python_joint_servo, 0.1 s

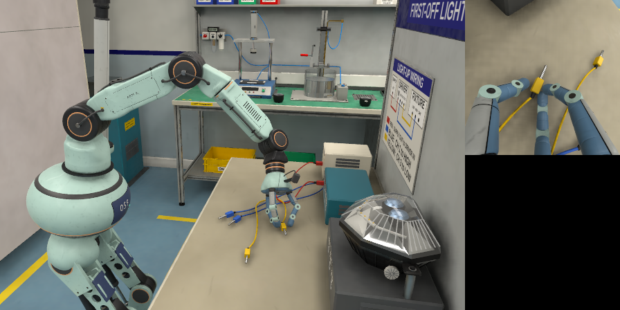R joints -2 51 78 127 -51 28, 608 -138 17, 11 -62 -78, -98 -19 1, 16, tips 0 -33 147, 8 4 147, -6 4 147. Torso joints 285. Base. Camera 599 -1148 608, -12 93 -35, 99 13 0
arm.servo_j([-0.030, 0.888, 1.369, 2.208, -0.892, 0.491])
arm.gripper.move(0.016)
arm.move_thumb(0.000, -0.033, 0.147)
arm.move_index(0.008, 0.004, 0.147)
arm.move_middle(-0.006, 0.004, 0.147)
torso.move(0.285)
base.move(0.000, 0.000, 0.000)

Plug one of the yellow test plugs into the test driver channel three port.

arm.servo_j([-0.029, 0.891, 1.368, 2.207, -0.890, 0.494])
arm.gripper.move(0.000)
arm.move_thumb(0.000, -0.028, 0.147)
arm.move_index(0.003, 0.002, 0.146)
arm.move_middle(-0.003, 0.002, 0.146)
